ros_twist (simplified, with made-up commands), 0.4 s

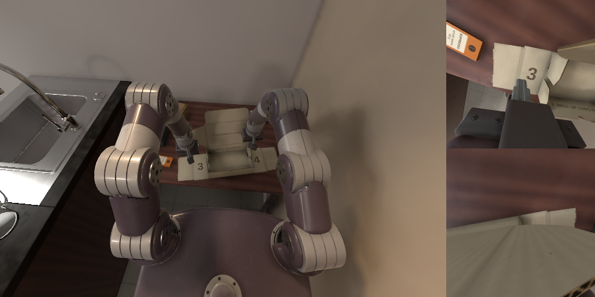R 534 -105 864, 10 2 -100, 18 -98 0, 0. L 429 183 869, 1 0 -100, 19 -98 1, 0. Base. Head 3 57. Camera 9 4 1622, 54 3 -84, 5 -100 0

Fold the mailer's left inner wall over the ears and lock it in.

right_twist: {linear: {x: 0.000, y: 0.001, z: 0.000}, angular: {x: 0.00, y: 0.00, z: 0.00}}
right_gripper: {position: 0.000}
left_twist: {linear: {x: -0.038, y: 0.200, z: -0.120}, angular: {x: 0.00, y: 0.00, z: 0.00}}
left_gripper: {position: 0.000}
cmd_vel: {linear: {x: 0.000, y: 0.000}, angular: {z: 0.000}}
head: {pan: 0.00, tilt: 0.00}
